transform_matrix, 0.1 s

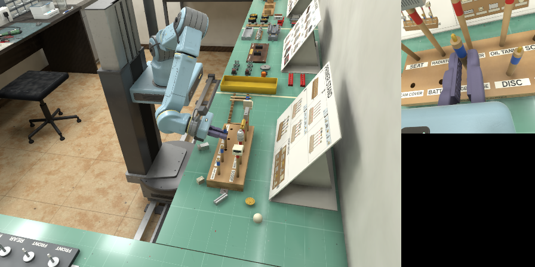R 424 -491 99, 97 -1 -25, -1 -100 0, 8. Base. Camera 584 -1288 743, -23 76 -61, 97 23 -7
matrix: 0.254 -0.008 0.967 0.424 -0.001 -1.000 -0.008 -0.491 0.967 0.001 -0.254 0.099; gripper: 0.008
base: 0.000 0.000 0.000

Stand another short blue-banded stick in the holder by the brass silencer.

matrix: 0.254 -0.008 0.967 0.425 -0.002 -1.000 -0.007 -0.491 0.967 0.000 -0.254 0.083; gripper: 0.000
